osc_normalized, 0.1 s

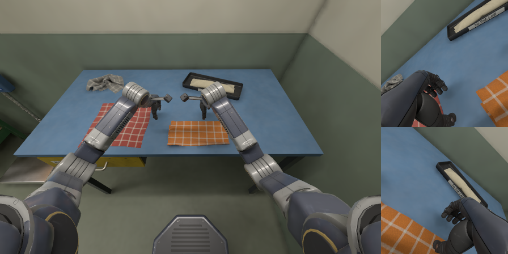R 609 -67 937, 0 0 -100, 100 -2 0, 50, tips 15 15 125, 21 79 126, 4 80 126, -13 80 122, -28 82 110. L 609 166 936, 0 0 -100, -100 2 0, 50, tips 15 -14 124, 21 -79 125, 4 -79 126, -13 -80 122, -28 -82 109. Base. Head 0 52. Camera 110 -2 1462, 61 0 -79, 0 -100 0

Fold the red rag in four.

[0.000, 0.000, 0.000, 0.000, 0.000, 0.000, -0.04, 0.000, 0.000, 0.000, 0.000, 0.000, 0.000, 0.000, 0.000, 0.000, 0.000, 0.000, 0.000, 0.000, 0.000, 0.000, 0.000, 0.000, 0.000, 0.000, 0.000, 0.000, -0.05, 0.000, 0.000, 0.000, 0.000, 0.000, 0.000, 0.000, 0.000, 0.000, 0.000, 0.000, 0.000, 0.000, 0.000, 0.000, 0.000, 0.156, 0.001, 0.000, 0.000]
